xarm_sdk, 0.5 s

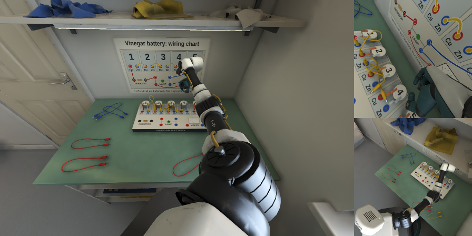R 464 -662 1006, -19 12 -97, 91 -35 -22, 11, tips 17 29 106, 18 66 107, 6 44 74, -10 40 66, -21 39 60. Base. Head -50 45. Camera 52 -70 1483, 44 -54 -72, -77 -64 1
arm.set_servo_cartesian([464.2, -662.2, 1006.0, -167.2, -2.2, 68.2])
arm.set_gripper_position(99)
arm.move_thumb(17.3, 28.6, 106.1)
arm.move_index(17.7, 66.0, 107.3)
arm.move_middle(6.3, 43.6, 74.4)
arm.move_ring(-9.7, 40.2, 66.2)
arm.move_little(-20.8, 39.3, 59.5)
base.move(0.0, 0.0, 0.0)
head.move(-50.5, 45.0)

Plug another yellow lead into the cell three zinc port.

arm.set_servo_cartesian([476.3, -621.6, 989.3, -172.2, 0.4, 108.6])
arm.move_thumb(17.3, 28.6, 106.2)
arm.move_index(17.6, 66.1, 107.4)
arm.move_middle(6.3, 43.6, 74.5)
arm.move_ring(-9.7, 40.2, 66.4)
arm.move_little(-20.5, 39.3, 59.5)
